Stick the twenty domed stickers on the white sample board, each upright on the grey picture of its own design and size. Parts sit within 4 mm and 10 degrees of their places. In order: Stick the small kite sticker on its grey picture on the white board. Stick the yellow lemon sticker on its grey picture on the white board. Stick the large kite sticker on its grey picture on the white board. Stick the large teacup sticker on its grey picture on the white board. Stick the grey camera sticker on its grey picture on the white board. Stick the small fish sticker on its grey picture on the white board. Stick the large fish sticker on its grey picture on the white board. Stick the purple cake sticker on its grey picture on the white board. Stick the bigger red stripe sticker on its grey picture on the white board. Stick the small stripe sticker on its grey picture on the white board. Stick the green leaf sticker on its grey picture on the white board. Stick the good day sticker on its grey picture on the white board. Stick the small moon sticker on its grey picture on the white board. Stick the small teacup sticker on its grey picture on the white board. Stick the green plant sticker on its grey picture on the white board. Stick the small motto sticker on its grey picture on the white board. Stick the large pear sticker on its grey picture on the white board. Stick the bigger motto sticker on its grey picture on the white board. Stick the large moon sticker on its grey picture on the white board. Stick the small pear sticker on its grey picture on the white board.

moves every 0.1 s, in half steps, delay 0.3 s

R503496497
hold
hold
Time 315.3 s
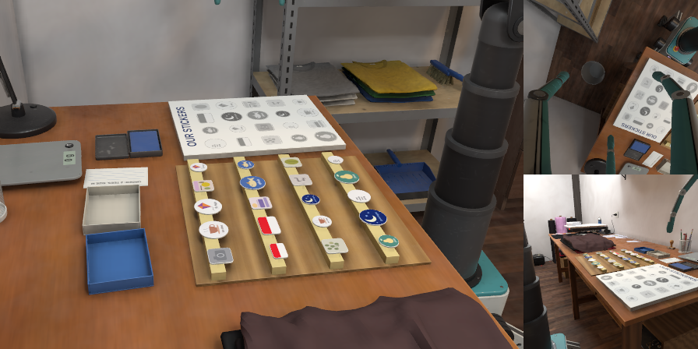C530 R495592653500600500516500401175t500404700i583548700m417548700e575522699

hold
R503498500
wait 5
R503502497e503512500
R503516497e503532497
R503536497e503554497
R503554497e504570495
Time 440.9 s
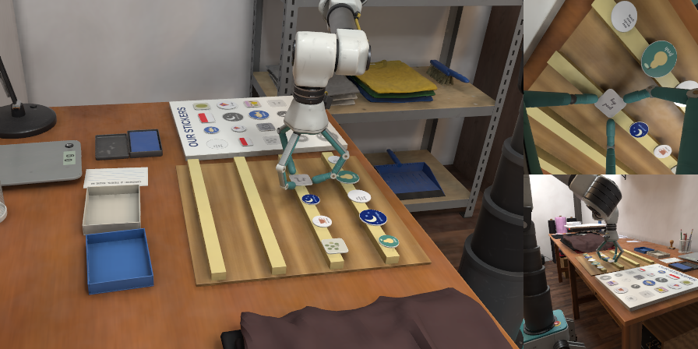C530 R529655515500600500547500412048t500470667i526515667m474515668e554569601

Rt500501500i499500500m501499499
Rt500503498i495497498m505497497
R501500498
Rt500504499i494497498
Ri493497498m506497498
Rt500505498i493496497m507497498
Rt500506498i492496497m508496498
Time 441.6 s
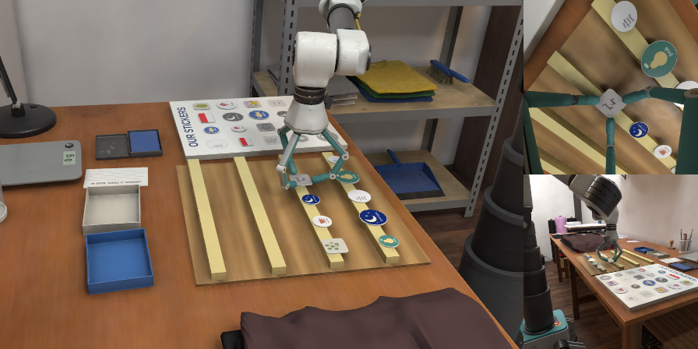C530 R529656515500600500547500412042t500473667i524514667m477513667e554569601

Ri491495496m508495497
Rt500507497i490495496m509495496
Rt500508497m510494496
Rt500509496i488494495m511494495
hold
Rt500510496i487493494m512493495
Rt500511495i486492493m513492494
R501498498
R501496498
R502488501e496488507
R502480504
R500472516
R500466531
R495466556500498500500
R493470583
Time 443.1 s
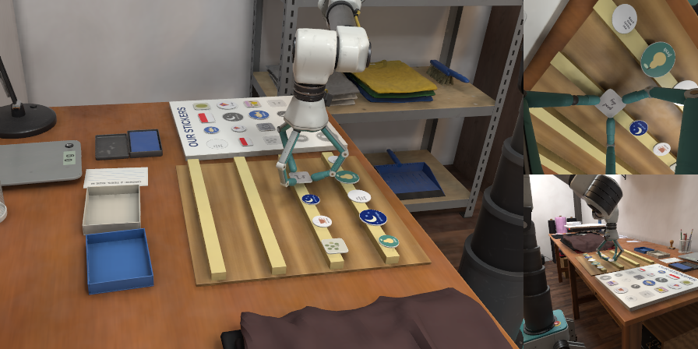C530 R529654515500600500547500412041t500474666i524514667m477513667e553568602

R491478604
R489488619
R488494626500498500500
R490498627
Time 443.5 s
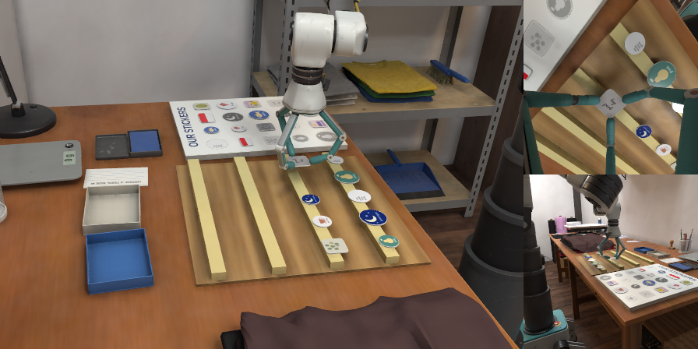C530 R528649523500600500547500412041t500474666i524514667m477513667e555563609

R490496627
R490496627
R488498629
R488498629501498498500
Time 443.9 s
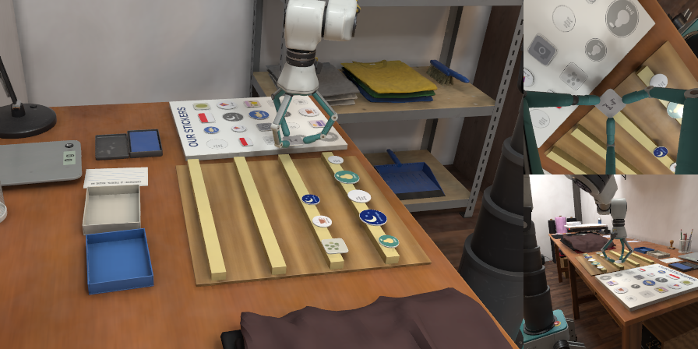C530 R525648547500600500548500412041t500474666i524514667m477513667e563554625

R487496627
R488496626
R488496629502498501500
R488498629
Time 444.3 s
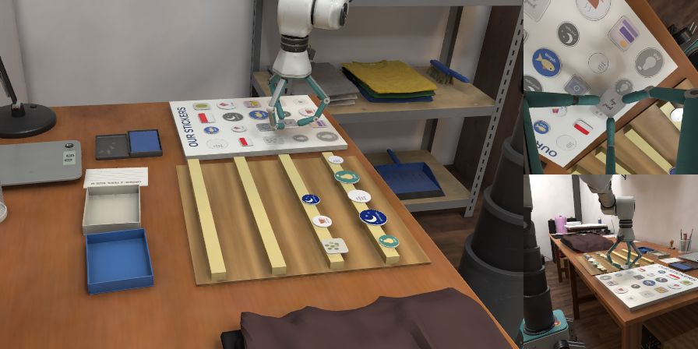C530 R523648566500600500549500413041t500474666i524514667m477513667e573543636

R488498629
R490502627
R489508619
R491522607
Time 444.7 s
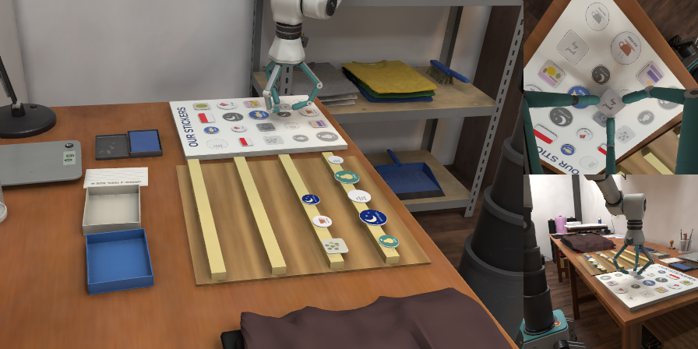C530 R521648591500600500550500413041t500474666i524514667m477513667e581534643

R493532583502498501500
R498536556500498500500
R498532530
R501524511
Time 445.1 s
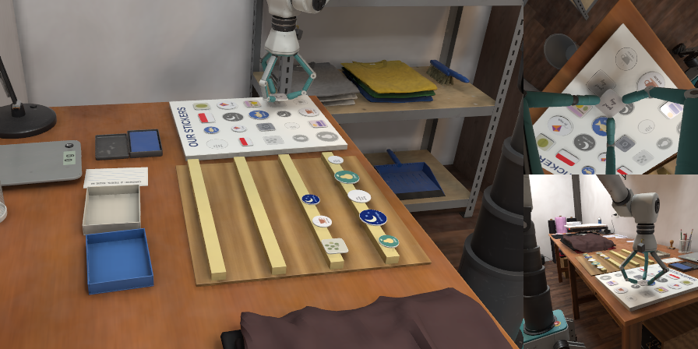C530 R518651611500600500550500413041t500474666i524514667m477513667e586527647

R502516504
R503508500
hold
hold
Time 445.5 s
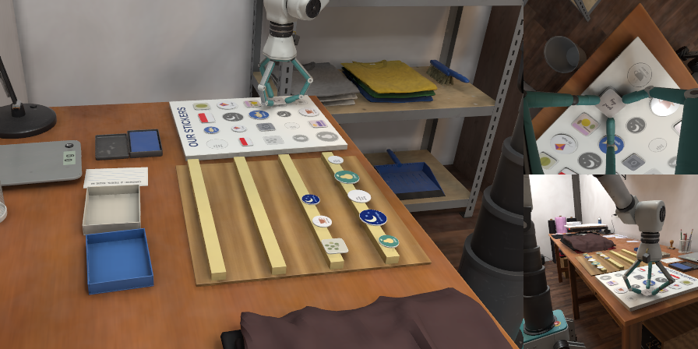C530 R518656617500600500551500414041t500474666i524514667m477513667e586529647

Rt500508497i489494495m510494495
Rt500503499i496498499m504498499
Rt500499500i501500500m500500501
Ri501501500m499501500
Rt500498500i502501500m498501500
hold
Rt500498501
hold
R501498498
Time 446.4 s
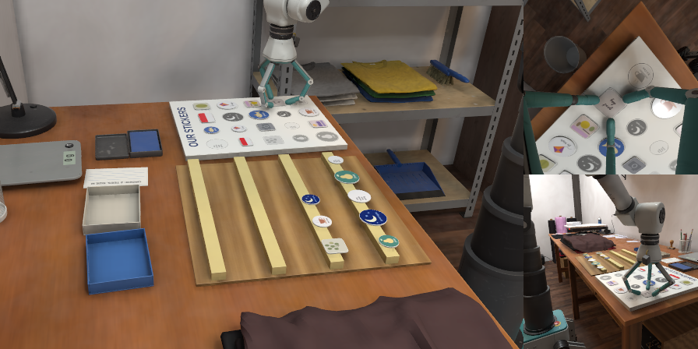C530 R518657617500600500551500414045t500472666i526515667m475514667e586529646

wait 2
R503490497
R502482494t500499500
R503466487t500499500
R505454473m499501500
R509450445
R513456419
R515468395500502500500
